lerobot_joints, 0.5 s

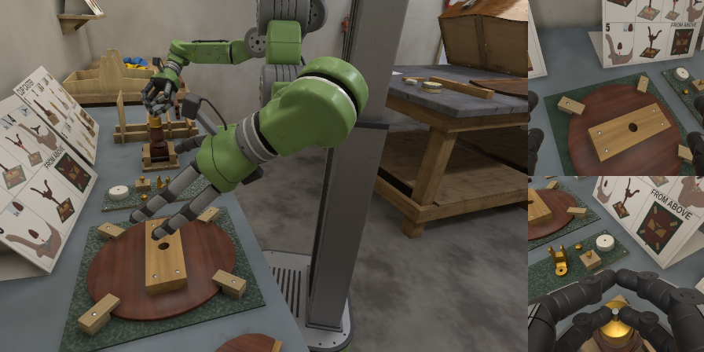R joints 8 -15 63 38 89 -107 30, 515 -52 196, 11 81 -58, 99 -14 0, 0, tips 18 -6 146, 18 7 146, -18 9 146, -18 -11 146. L joints 103 -22 43 85 130 -161 88, 209 493 252, 80 -13 -58, -1 -98 21, 126, tips 18 74 147, 18 -74 147, -18 -74 147, -18 74 147. Torso joints 799. Base. Camera 27 859 484, 11 -87 -48, -99 -15 4
{"right_j1.pos": 8.1, "right_j2.pos": -14.5, "right_j3.pos": 63.1, "right_j4.pos": 37.6, "right_j5.pos": 88.7, "right_j6.pos": -106.7, "right_j7.pos": 30.5, "right_grip.pos": 0, "right_thumb_x.pos": 18.4, "right_thumb_y.pos": -6.2, "right_thumb_z.pos": 145.9, "right_index_x.pos": 18.4, "right_index_y.pos": 7.0, "right_index_z.pos": 145.9, "right_middle_x.pos": -18.4, "right_middle_y.pos": 9.5, "right_middle_z.pos": 145.9, "right_ring_x.pos": -18.4, "right_ring_y.pos": -11.0, "right_ring_z.pos": 146.3, "left_j1.pos": 102.7, "left_j2.pos": -21.5, "left_j3.pos": 43.1, "left_j4.pos": 85.1, "left_j5.pos": 129.6, "left_j6.pos": -161.0, "left_j7.pos": 88.3, "left_grip.pos": 100, "left_thumb_x.pos": 18.4, "left_thumb_y.pos": 74.0, "left_thumb_z.pos": 146.6, "left_index_x.pos": 18.4, "left_index_y.pos": -74.1, "left_index_z.pos": 146.5, "left_middle_x.pos": -18.4, "left_middle_y.pos": -74.1, "left_middle_z.pos": 146.5, "left_ring_x.pos": -18.4, "left_ring_y.pos": 74.1, "left_ring_z.pos": 146.5, "t1.pos": 799.4, "forward.pos": 0.0, "left.pos": 0.0, "turn_left.pos": 0.0}

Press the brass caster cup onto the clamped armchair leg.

{"right_j1.pos": 8.2, "right_j2.pos": -14.5, "right_j3.pos": 63.1, "right_j4.pos": 37.6, "right_j5.pos": 88.8, "right_j6.pos": -106.7, "right_j7.pos": 30.4, "right_grip.pos": 9, "right_thumb_x.pos": 18.4, "right_thumb_y.pos": -17.2, "right_thumb_z.pos": 145.9, "right_index_x.pos": 18.4, "right_index_y.pos": 17.0, "right_index_z.pos": 145.9, "right_middle_x.pos": -18.4, "right_middle_y.pos": 17.7, "right_middle_z.pos": 146.0, "right_ring_x.pos": -18.4, "right_ring_y.pos": -17.5, "right_ring_z.pos": 146.2, "left_j1.pos": 102.7, "left_j2.pos": -21.4, "left_j3.pos": 42.9, "left_j4.pos": 85.1, "left_j5.pos": 129.5, "left_j6.pos": -160.9, "left_j7.pos": 88.1, "left_grip.pos": 100, "left_thumb_x.pos": 18.4, "left_thumb_y.pos": 74.0, "left_thumb_z.pos": 146.6, "left_index_x.pos": 18.4, "left_index_y.pos": -74.1, "left_index_z.pos": 146.5, "left_middle_x.pos": -18.4, "left_middle_y.pos": -74.1, "left_middle_z.pos": 146.5, "left_ring_x.pos": -18.4, "left_ring_y.pos": 74.1, "left_ring_z.pos": 146.5, "t1.pos": 800.0, "forward.pos": -0.1, "left.pos": 0.1, "turn_left.pos": 0.0}
